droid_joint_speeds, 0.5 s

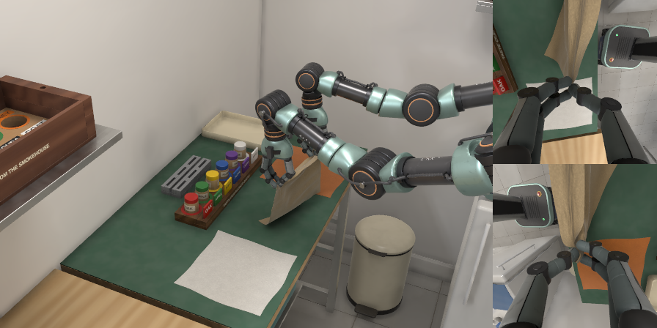R joints 60 -13 39 -4 -109 10, 629 -97 191, -18 2 -98, 98 2 -18, 0, tips 0 -1 144, 12 10 146, -12 13 145. L joints 53 -12 53 -2 -111 10, 628 109 195, -10 -7 -99, -99 -1 10, 0, tips 0 -1 143, 12 -12 145, -12 -11 145. Torso joints 804. Base. Camera -33 1274 1106, 47 -70 -54, -83 -56 2

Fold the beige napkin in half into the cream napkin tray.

[0.00, 0.00, 0.02, 0.00, -0.03, 0.00, 1.00, 0.000, 0.000, 0.000, 0.000, 0.000, 0.000, 0.000, 0.000, 0.000, 0.02, 0.00, 0.00, 0.00, -0.02, 0.00, 1.00, 0.000, 0.000, 0.000, 0.000, 0.000, 0.000, 0.000, 0.000, 0.000, 0.000, 0.000, 0.000, 0.000]
